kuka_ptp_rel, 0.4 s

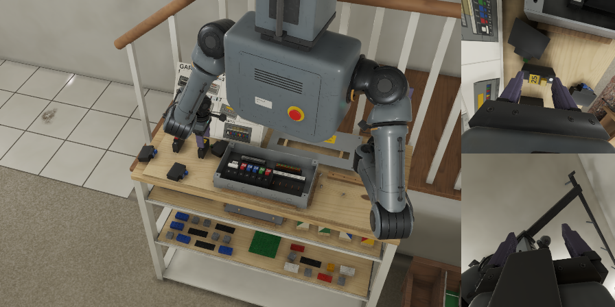R joints -43 23 -21 131 44 72 143, 240 -246 637, 38 0 92, 73 61 -30, 94. L joints -21 18 26 81 -52 -58 128, 230 469 91, -1 0 -100, -98 -19 1, 58. Torso joints 771. Base. Camera -1054 -428 1625, 59 36 -72, 49 -87 -3

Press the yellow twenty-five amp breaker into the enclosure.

L: PTP_REL {A1 0.56, A2 0.54, A3 -2.10, A4 -3.06, A5 3.95, A6 2.02, A7 -2.51}
